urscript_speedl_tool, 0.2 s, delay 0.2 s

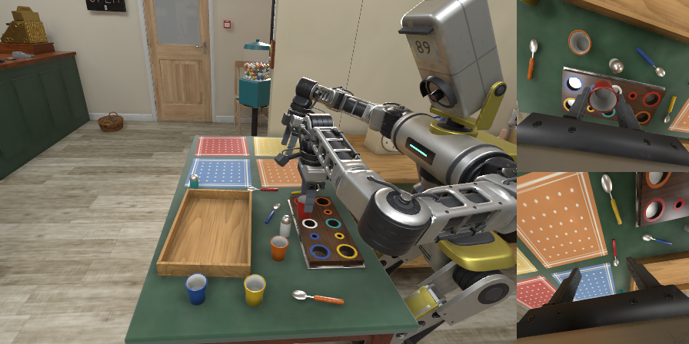R 119 380 932, -23 97 -3, 9 -1 -100, 82. L 147 413 628, 0 100 0, -5 0 100, 45. Base. Camera 543, 2 46 89, 100 -4 0

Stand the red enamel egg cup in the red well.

speedl(in_tool([-0.078, -0.128, 0.021, -0.03, -0.25, -0.02]), a=5) # right
rq_move(83) # right
speedl(in_tool([-0.036, 0.183, 0.011, 0.00, 0.00, 0.00]), a=5) # left
rq_move(160) # left
set_base([0.000, 0.000, 0.00])
